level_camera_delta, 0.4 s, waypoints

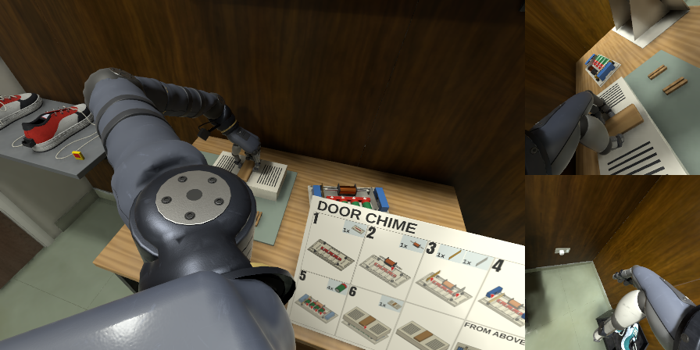R 623 209 -85, 0 100 0, 93 0 36, 96, tips 15 -12 123, 21 106 124, 4 106 125, -13 107 122, -28 104 102. L -48 565 602, 0 100 0, -95 0 31, 21, tips 15 -21 124, 15 -70 125, 6 -44 68, -10 -40 60, -21 -40 54. Head 69 45. Camera 1411, 0 71 71, 100 0 0

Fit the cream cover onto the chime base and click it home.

R500500500 L500495500500500500485t501479495i502518495m500500495r500499497l500499498 E500500
